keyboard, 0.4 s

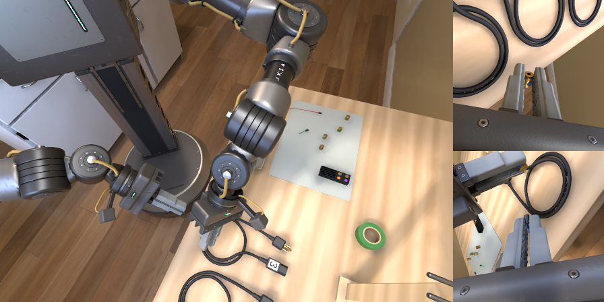R -151 525 156, 77 58 -27, -64 67 -37, 5. L -84 541 83, -34 78 -52, -67 -59 -45, 11. Camera 636, -7 86 50, 100 8 0

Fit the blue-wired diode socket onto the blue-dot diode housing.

R> a1 f11 s8 k14 q4 j7 x5 L> x11
